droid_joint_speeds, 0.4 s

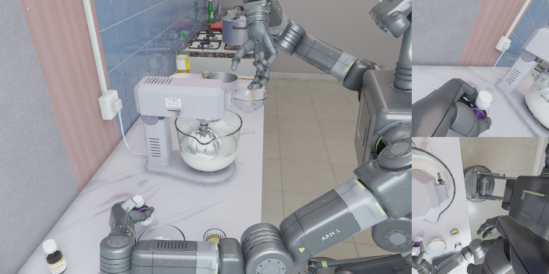R joints 113 21 -62 89 -58 99 33, 413 29 392, 28 78 -57, -62 -30 -72, 59, tips 15 10 124, 24 84 125, 6 84 125, -10 40 66, -21 39 60. L joints 55 23 5 43 80 -86 -9, 626 257 73, -21 -87 -44, -97 24 -1, 21, tips 18 -25 124, 21 -58 125, 4 -64 125, -13 -63 122, -28 -58 109. Torso joints 227. Camera 264 775 666, 28 -81 -52, -95 -32 -1

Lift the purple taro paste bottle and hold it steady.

[0.00, -0.40, -0.27, -0.18, -0.09, -0.08, 0.40, 0.38, 0.000, 0.000, 0.000, 0.000, 0.000, 0.000, 0.000, 0.000, 0.000, 0.000, 0.000, 0.000, 0.000, 0.000, 0.000, -0.59, 0.02, 0.11, 1.45, -0.13, 0.17, 0.65, 0.95, 0.002, -0.022, -0.014, -0.001, 0.011, -0.006, 0.000, 0.007, -0.003, 0.000, 0.003, -0.001, 0.000, 0.000, 0.000, 0.000]
